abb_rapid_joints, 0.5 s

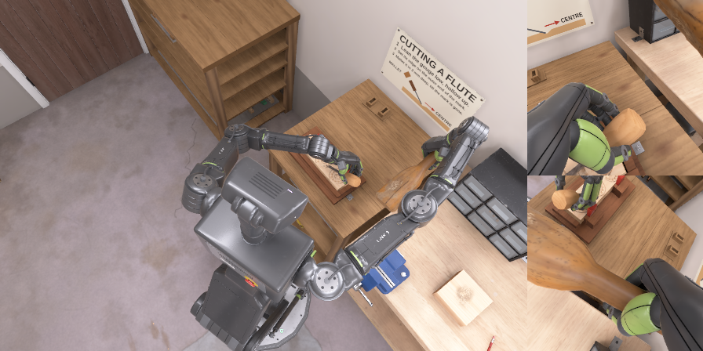R joints 99 21 -96 22 109 -97 -72, 608 -310 1100, -18 -37 -91, 21 89 -40, 0, tips 15 45 121, 22 48 125, 5 42 121, -12 47 122, -27 47 108. L joints 61 18 -69 99 50 -63 59, 471 -101 982, -20 -39 -90, -91 41 3, 32, tips 15 -22 124, 22 -70 126, 4 -68 125, -12 -64 121, -27 -66 109. Torso joints 479. Base. Camera -173 -203 2278, 33 26 -91, 59 -81 -2
T_ROB_R: MoveAbsJ [99.3,21.4,-95.5,21.9,109.3,-97.5,-71.8], vmax, fine, tool0;
T_ROB_R: g_MoveTo 0.0;
T_ROB_R: Set_thumb [15.0,45.5,121.0];
T_ROB_R: Set_index [21.6,48.4,124.9];
T_ROB_R: Set_middle [5.0,41.6,121.2];
T_ROB_R: Set_ring [-12.4,46.6,121.7];
T_ROB_R: Set_little [-27.1,46.6,108.3];
T_ROB_L: MoveAbsJ [60.9,18.1,-69.1,98.9,50.5,-62.6,59.1], vmax, fine, tool0;
T_ROB_L: g_MoveTo 32.0;
T_ROB_L: Set_thumb [15.3,-21.7,124.3];
T_ROB_L: Set_index [21.5,-69.5,125.5];
T_ROB_L: Set_middle [3.7,-67.9,125.0];
T_ROB_L: Set_ring [-12.3,-64.1,120.8];
T_ROB_L: Set_little [-27.1,-65.6,109.1];
Set_torso [478.9];
Set_base [0.0,0.0,0.0];

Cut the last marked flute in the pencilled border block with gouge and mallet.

T_ROB_R: MoveAbsJ [99.3,20.9,-95.4,20.8,109.6,-98.9,-72.0], vmax, fine, tool0;
T_ROB_R: g_MoveTo 0.2;
T_ROB_R: Set_thumb [22.0,79.5,100.0];
T_ROB_R: Set_index [16.7,12.3,99.8];
T_ROB_R: Set_middle [5.2,36.6,116.7];
T_ROB_R: Set_ring [-12.4,46.8,121.1];
T_ROB_R: Set_little [-26.3,45.9,108.4];
T_ROB_L: MoveAbsJ [61.0,18.1,-68.9,99.1,50.6,-62.9,59.1], vmax, fine, tool0;
T_ROB_L: g_MoveTo 17.4;
T_ROB_L: Set_thumb [19.6,-60.1,109.4];
T_ROB_L: Set_index [20.5,-49.7,119.1];
T_ROB_L: Set_middle [4.1,-58.2,122.1];
T_ROB_L: Set_ring [-12.0,-61.0,119.8];
T_ROB_L: Set_little [-27.2,-65.9,109.1];
